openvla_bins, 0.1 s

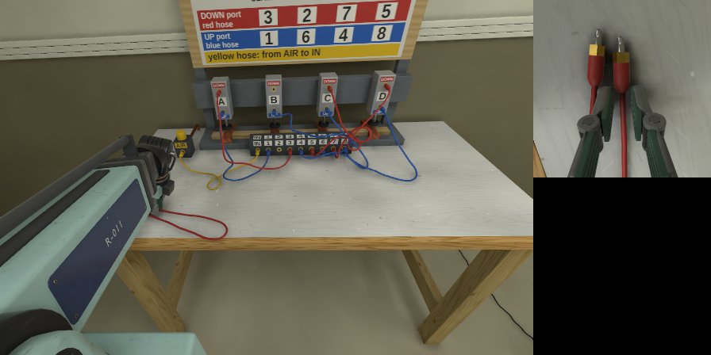R -342 92 782, -28 70 65, 21 -62 76, 17. Base. Camera 563, -5 -78 -62

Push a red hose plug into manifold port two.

123 128 129 128 128 128 58 128 128 128
